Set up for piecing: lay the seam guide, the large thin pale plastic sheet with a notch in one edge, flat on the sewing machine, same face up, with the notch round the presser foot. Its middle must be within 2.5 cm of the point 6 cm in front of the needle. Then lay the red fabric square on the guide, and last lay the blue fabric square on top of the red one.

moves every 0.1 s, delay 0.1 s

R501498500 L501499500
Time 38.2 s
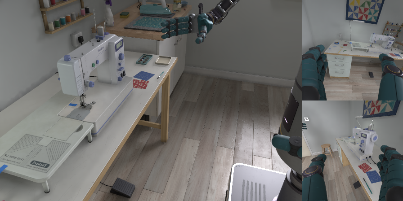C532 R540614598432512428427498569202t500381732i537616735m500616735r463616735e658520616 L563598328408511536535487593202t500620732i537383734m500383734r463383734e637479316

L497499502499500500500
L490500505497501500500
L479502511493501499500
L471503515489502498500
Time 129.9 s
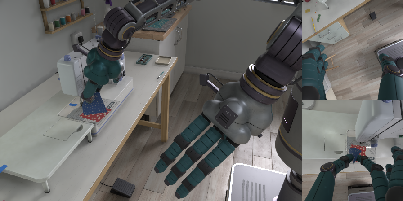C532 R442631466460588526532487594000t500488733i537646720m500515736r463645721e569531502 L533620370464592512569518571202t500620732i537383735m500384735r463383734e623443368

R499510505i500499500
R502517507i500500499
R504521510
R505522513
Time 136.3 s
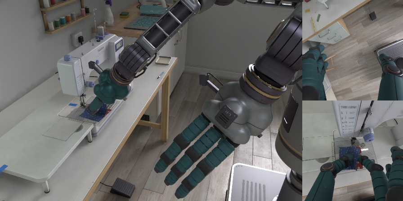C532 R444651478450578537546488588000t500489733i537645721m500516736r463645721e568537508 L533620370464592512569517571202t500620732i537383735m500384735r463383734e623443368

hold
hold
hold
hold
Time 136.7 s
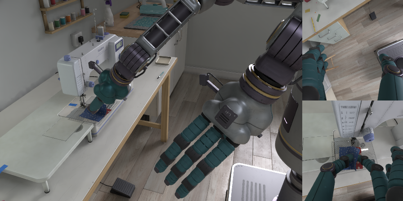C532 R444651478450578537546488588000t500489733i537645721m500516736r463645721e568537508 L533620370464592512569517571202t500620732i537383735m500384735r463383734e623443368

hold
hold
hold
R502498502t500499499i500502498m500497497r500502499
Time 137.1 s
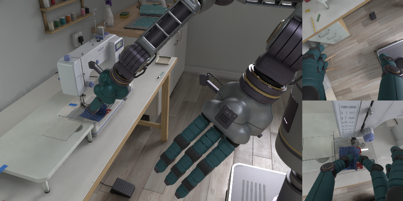C532 R444651478450578537546488588000t500489733i537645721m500516736r463645721e568537508 L533620370464592512569517571202t500620732i537383735m500384735r463383734e623443368

R502497503t500478501i500510493m500516499r500510493
R502497504t500458500i500517487m500534499r500516488
R502497503t500464500i500516488m500540500r500515488
R503497504t500474498
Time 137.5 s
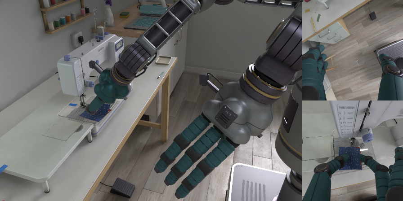C532 R444651479450578537546488588061t500456733i537661710m500545735r463660710e568536509 L533620370464592512569517571202t500620732i537383735m500384735r463383734e623443368

R503496504t500483498
R503496505t500489499
R504496505
R505496506
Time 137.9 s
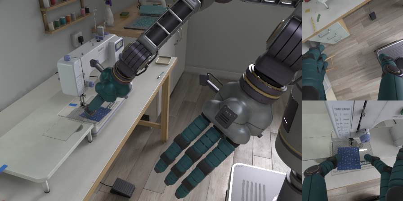C532 R445650481450578537546488588088t500441732i537663708m500558735r463664707e569535510 L533620370464592512569517571202t500620732i537383735m500384735r463383734e623443368

R505496507t500499500
R505496508
R505496509
R505494510
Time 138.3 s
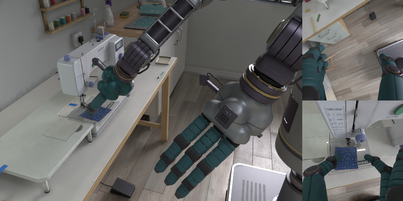C532 R446650483450578537546488588089t500440732i537663708m500558735r463664707e569533513 L533620370464592512569517571202t500620732i537383735m500384735r463383734e623443368

R507492510
R513487510
R519480509
R528475508
